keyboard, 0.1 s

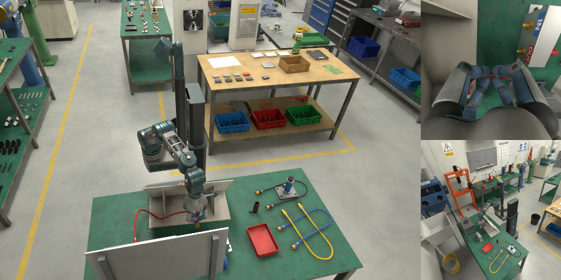R -30 1141 756, 1 100 -5, -49 -4 -87, 14, tips 0 -16 156, 17 0 157, 0 17 157, -15 0 156. Base. Camera 1271, 2 66 75, 100 -4 0

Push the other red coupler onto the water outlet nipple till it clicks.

> d3 f8 s1 e1 x14
